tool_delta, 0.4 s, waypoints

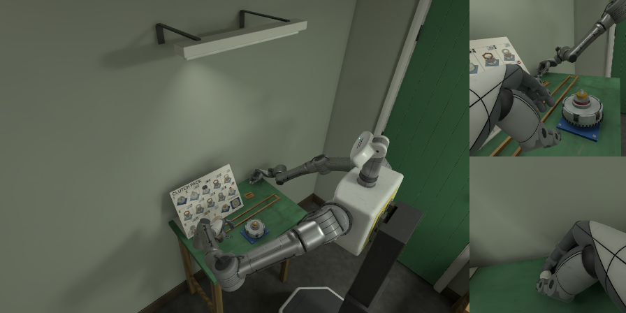R 105 1363 1491, -71 61 -36, -44 1 90, 5, tips 16 34 134, 17 64 135, 7 47 77, -11 44 69. L -30 1241 958, 57 80 21, -11 32 -94, 36, tips 14 -24 134, 26 -77 135, 7 -77 135, -11 -43 71. Camera 1377, -1 61 80, 100 1 0

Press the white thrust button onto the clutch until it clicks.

R499500500500500500495t500506498i501496498m500500495r500501495 L485520483515502467501t500500500r500500500
